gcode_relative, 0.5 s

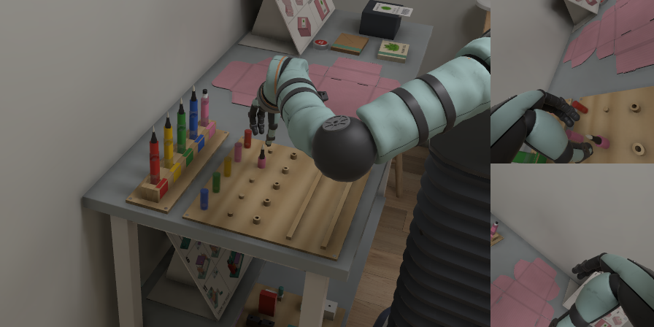R 419 -157 423, 0 0 -100, 100 0 0, 81, tips 13 -10 103, 18 89 104, 3 90 105. L 483 196 77, 0 0 -100, -82 58 0, 33, tips 13 -16 104, 20 -62 105, 6 -63 105. Base. Camera -19 1213 765, 39 -73 -56, -87 -50 5

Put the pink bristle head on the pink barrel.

T1 G91 G1 X0.3 Y0.2 Z-0.1
T2 G91 G1 X-1.7 Y-0.6 Z-6.8 A0.0 B-0.1 C-0.5 S33.9
